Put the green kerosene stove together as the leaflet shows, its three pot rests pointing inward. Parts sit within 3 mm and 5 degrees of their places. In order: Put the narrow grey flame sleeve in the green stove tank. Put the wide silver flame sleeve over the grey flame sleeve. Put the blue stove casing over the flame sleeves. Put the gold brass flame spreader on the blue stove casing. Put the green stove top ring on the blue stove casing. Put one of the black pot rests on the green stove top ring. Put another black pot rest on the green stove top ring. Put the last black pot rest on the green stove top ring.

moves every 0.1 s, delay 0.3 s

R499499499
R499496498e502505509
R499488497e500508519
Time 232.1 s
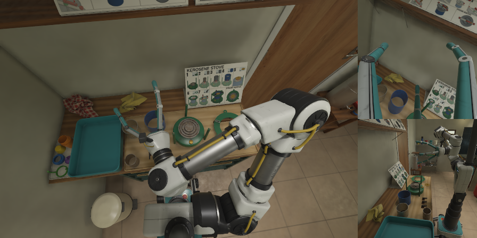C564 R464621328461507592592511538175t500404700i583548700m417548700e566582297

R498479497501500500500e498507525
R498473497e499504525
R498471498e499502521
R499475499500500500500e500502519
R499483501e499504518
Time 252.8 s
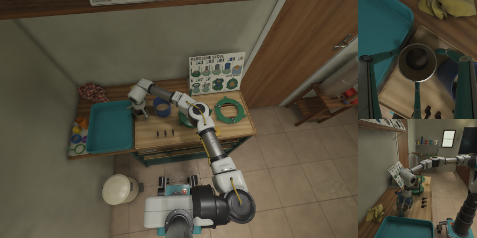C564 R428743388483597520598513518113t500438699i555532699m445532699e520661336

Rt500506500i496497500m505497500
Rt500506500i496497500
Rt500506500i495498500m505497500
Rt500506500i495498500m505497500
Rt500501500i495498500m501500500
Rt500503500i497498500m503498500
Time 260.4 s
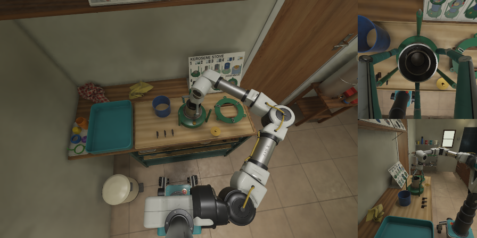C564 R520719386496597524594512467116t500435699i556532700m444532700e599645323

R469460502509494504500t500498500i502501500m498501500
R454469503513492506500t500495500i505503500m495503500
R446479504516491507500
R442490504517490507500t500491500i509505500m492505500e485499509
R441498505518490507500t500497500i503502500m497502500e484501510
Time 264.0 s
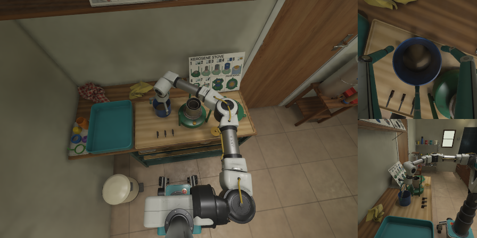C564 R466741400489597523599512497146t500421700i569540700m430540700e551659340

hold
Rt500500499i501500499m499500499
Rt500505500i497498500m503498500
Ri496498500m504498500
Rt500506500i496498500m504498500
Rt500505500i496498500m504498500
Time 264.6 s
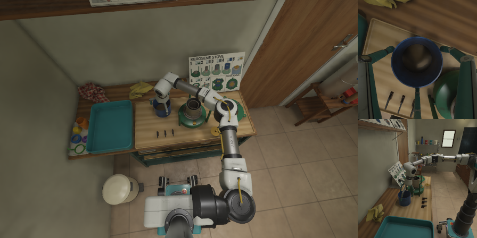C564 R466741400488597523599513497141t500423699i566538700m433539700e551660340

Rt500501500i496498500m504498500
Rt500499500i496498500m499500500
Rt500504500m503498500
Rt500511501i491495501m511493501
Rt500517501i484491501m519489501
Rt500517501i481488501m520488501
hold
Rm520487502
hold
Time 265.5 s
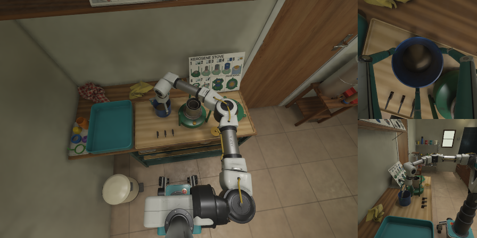C564 R466741400489597523599512497127t500431699i560535700m438537700e551660340

hold
R499489499
R500477499
R502459498500502501500
R507446496500504500500m517488501e509472499
R513439495500505500500e513467498
R519437493500506500500e515465497
R525438492500507500500
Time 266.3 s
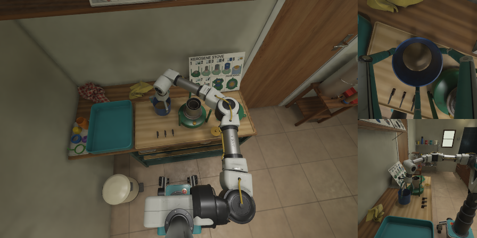C564 R467730400489597523599513495126t500431699i560535700m440536700e553654340

R531440490500507499500
R536444489499507499500i482486501
R541448489499507499500
R545453488499508500500
R549458486500508500500
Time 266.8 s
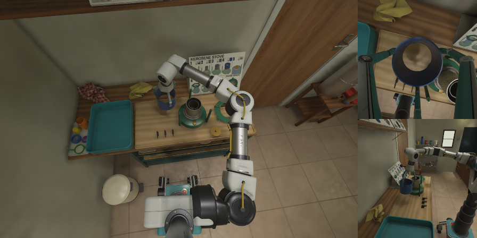C564 R479704397491597525598513485126t500431699i559535700m439536700e563638337

R553464485500508500500
R557472484500507499500
R559484485499506499500
R557495485499506499500
R548506487499505499500
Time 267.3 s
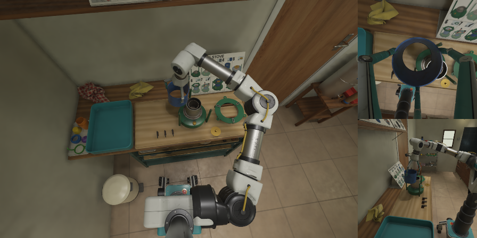C564 R501687391494597525596513474126t500431699i560535700m439536700e582631330

R536512490500504499500i483486500m517489500
R520511494
hold
R500500498
hold
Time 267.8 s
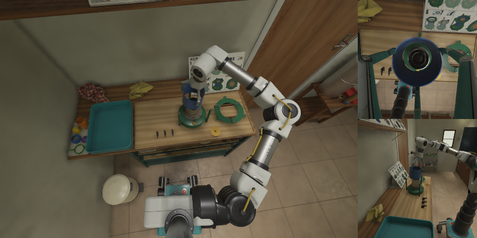C564 R519688387496597525594512468126t500431699i560535700m440536700e595633323

hold
hold
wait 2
R498503498497500499500
R498509498494500499500e495503504
R498522499e496509505
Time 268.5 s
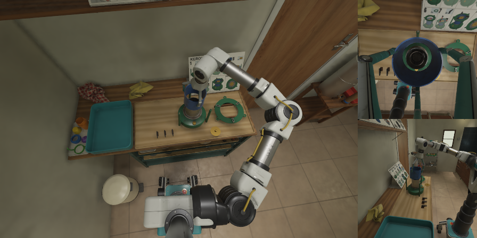C564 R521690387497597525594512467126t500431699i560535700m440536700e597634322

R498533499i483485501m516488501e501514503
R499544498e503520503
R499549498e506522502
R499545498
R499536499
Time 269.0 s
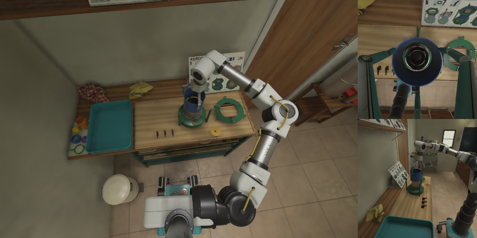C564 R520700386498598520594509467126t500431699i560534700m440536700e596637323

R499525498500500500500
R499518498
R499510498
hold
hold
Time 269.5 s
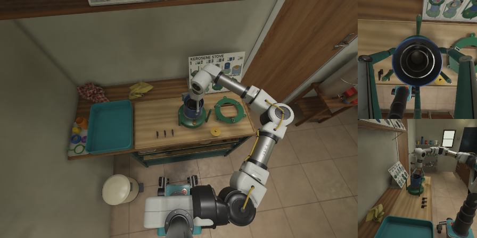C564 R520716386498598520594509467126t500431699i560534700m440536700e597644324

R499500499t500512501i487489501m512491501
Rt500504500i496496500m504497500
Rt500499500i501500500m499500500
Rt500499500i501501500m499501500
R499499499t500498500i501501500m499501500
Rt500498500i502501500m498501500
Rt500494500i505503500m495502500
Rt500492500i507504500m492504500
Rm495502500
hold
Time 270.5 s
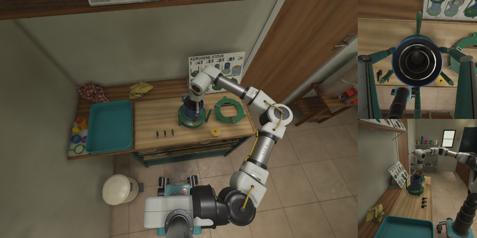C564 R520718386498598520594509467133t500427699i563536700m437538700e597645324

hold
hold
R499490499
R499479499
R499465499
R501458496501501500500t500504501i498499500m501499500
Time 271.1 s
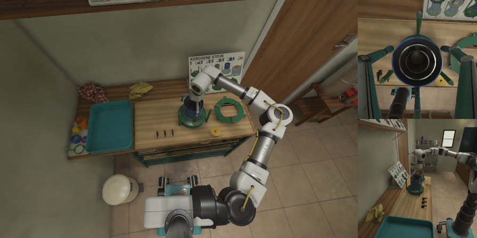C564 R520717386498598520594509467147t500420699i569539700m431540700e597645324

R513463484504504499500t500509501i493497500m506496500
R527475471507507499500t500512500i490495500m509494500
R539492460509510499500t500510500i490495500m509495500
R543505455511512500500t500511500i490494500m510495500
R543516455512512500500t500512500i490494500m510495500e550509453
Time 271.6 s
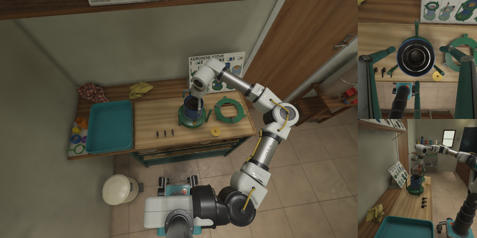C564 R523704383499597522593509465135t500427700i564537700m435537700e599639322

R542522456512512500500t500511500i490494500m510494500e547512451
R540527457512512501500t500511500i490494500m510494500e542515450
R538532459511512501500t500512500i490494500m510494500
R535537462509510501500t500512500i490494500m510494500
R532541465507507501500t500512500i490494500m510494500
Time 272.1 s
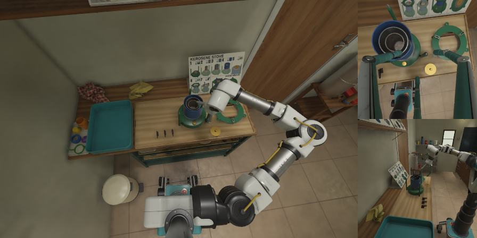C564 R544710365504591541585519450095t500447700i546527700m452528700e622643301

R528545470t500512500i490494500m510494500
R524547475t500513500i489494500m511494500
R517543482t500513500i489494500m511494500
R510536487t500506500i489494500m511494500
R504522493t500506500i495497500m505497500
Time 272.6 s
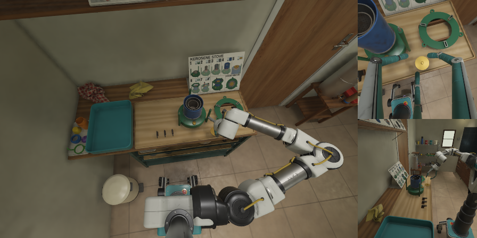C564 R557725353507587549579525444060t500466700i532518700m467519700e632650285

Ri496497500m505497500
Rt500504499i496497499m504497499
Rt500508498i489494497m511494497
Rt500499500i499500500m501499500
Rt500497501
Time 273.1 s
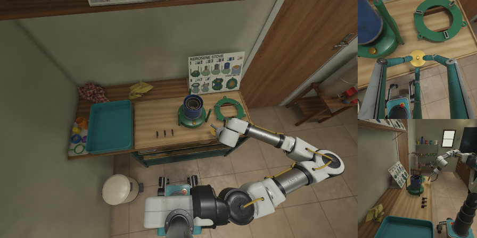C564 R561737349507587549579525444033t500478700i520511700m479512700e635656278

hold
hold
hold
R500504505496500500500
R502509511492500501500
R503516516487500502500e494499513
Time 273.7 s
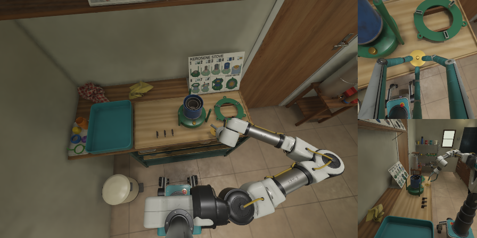C564 R561737349507587549579525444029t500478700i518511699m482510700e635656278

R502520517484500502500e493499518
R501522515484500503500e490502520
R501523512485500502500e491504519
R501522508488500502500e493505514
R500520504492500501500t500503500i498499500m502499500
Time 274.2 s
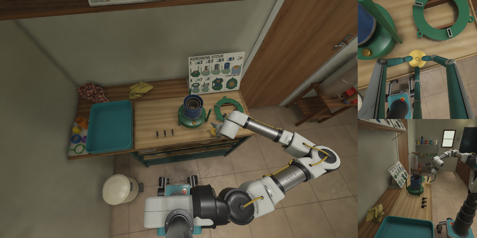C564 R562744353505594535579517441029t500478700i518511700m482510700e632656286

R500516501t500505499i495497499m505497499
R499512499t500502500i498499500m502499500
R499507499
hold
hold
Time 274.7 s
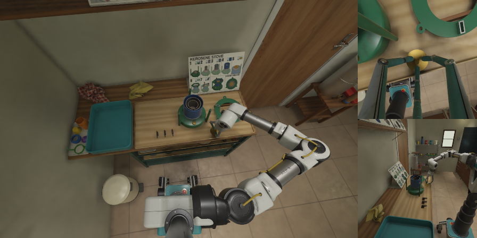C564 R562753355503598521578510439024t500481700i516509699m484509699e629657291

hold
Rt500503500i498498500m502499500
Rt500506500i496497500m504498500
Rm504498500
Rt500506500i496498500m504498500
Rt500506500i496498500m504498500
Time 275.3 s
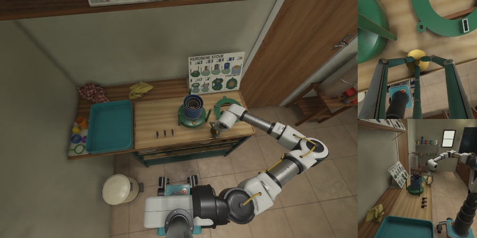C564 R562755355503598521578510439021t500483700i514508699m485508699e629658291

Rt500501500i496498500m505497500
Rt500503499i497498499m503498499
Rt500507497i492495496m508495496
Rt500512495i487493494m513492494
Rt500513495i486492494m514491494
Rt500511496
Rt500507497i491495496m510494496
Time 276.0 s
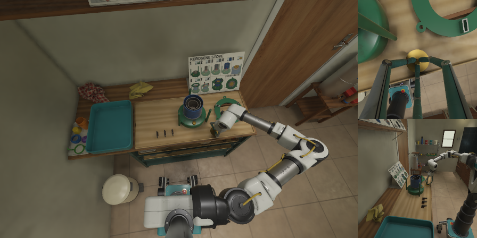C564 R562755355503598521578510439010t500489700i510505699m489506700e629658291

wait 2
Rt500508498
hold
R499497499
R499487499
R499475499500499500500
